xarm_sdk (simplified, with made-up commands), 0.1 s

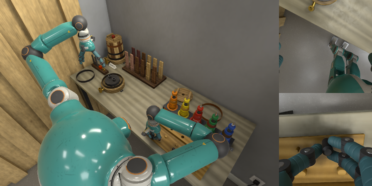R 321 -69 854, 1 0 -100, 0 100 0, 5, tips 0 -12 145, 12 12 146, -12 8 146. L 306 399 1173, 0 0 -100, 42 -91 0, 126, tips 0 75 145, 12 -74 147, -12 -74 147. Base. Camera -46 -370 1726, 47 51 -72, 70 -72 -5
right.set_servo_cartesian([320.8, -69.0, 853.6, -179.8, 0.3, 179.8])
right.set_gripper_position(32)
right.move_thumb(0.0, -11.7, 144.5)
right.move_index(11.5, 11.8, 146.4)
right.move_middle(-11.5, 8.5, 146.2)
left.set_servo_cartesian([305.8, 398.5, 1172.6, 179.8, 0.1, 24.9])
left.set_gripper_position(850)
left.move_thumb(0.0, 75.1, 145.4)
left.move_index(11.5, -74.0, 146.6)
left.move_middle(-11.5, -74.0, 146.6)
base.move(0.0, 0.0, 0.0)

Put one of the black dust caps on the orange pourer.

right.set_servo_cartesian([321.8, -68.9, 873.6, -179.8, 0.3, 179.8])
right.set_gripper_position(0)
right.move_thumb(0.0, -4.6, 141.5)
right.move_index(11.5, 6.5, 144.3)
right.move_middle(-11.5, 2.4, 144.4)
